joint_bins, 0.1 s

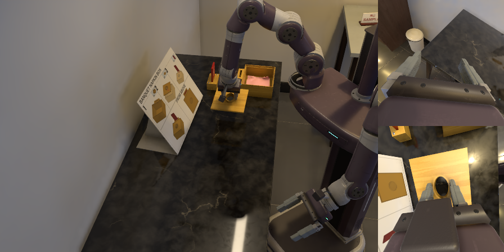R joints 35 35 13 124 111 -27 -15, 250 -433 129, -28 -32 -91, -74 67 -2, 43. L joints 24 -5 83 83 127 43 22, 484 242 173, 80 -25 -55, -26 -96 6, 94. Torso joints 801. Base. Camera 1051 730 1226, -33 -66 -67, -87 49 -5

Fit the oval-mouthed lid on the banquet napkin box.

142 122 136 130 106 130 136 69 128 128 128 128 128 128 128 255 128 128 128 128
